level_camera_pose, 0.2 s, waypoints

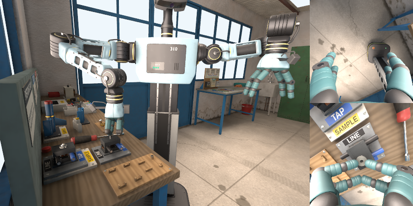R -142 257 543, 0 100 0, -11 0 99, 11, tips 19 -13 109, 19 14 109, -19 6 107, -19 -6 107. L 401 74 536, 0 100 0, -100 0 5, 112, tips 19 66 131, 19 -66 131, -19 -66 131, -19 66 131. Base. Camera 327, 1 22 98, 100 -3 0
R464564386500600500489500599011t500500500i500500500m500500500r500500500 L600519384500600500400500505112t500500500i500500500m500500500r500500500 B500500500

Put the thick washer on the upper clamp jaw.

R464567386500600500490500599000t500504498i500493496m500496497r500503498
